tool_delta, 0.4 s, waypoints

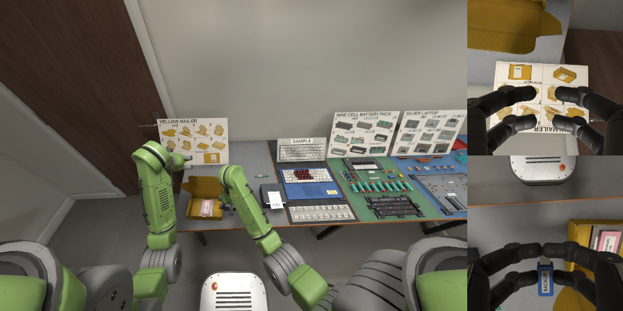R -6 706 304, 0 100 0, -100 0 -1, 0, tips 18 -10 128, 18 5 127, -18 15 130, -18 -15 130. L -232 528 416, -5 82 57, -100 0 -8, 19, tips 19 17 130, 18 -17 130, -18 -17 130, -18 17 130. Base. Camera 817, 0 75 66, 100 0 0

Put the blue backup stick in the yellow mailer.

R499500500t500500500i500500500m500494498r500505497 L500500501500500500499t500500500i500500500m500500500r500500500 B500513498
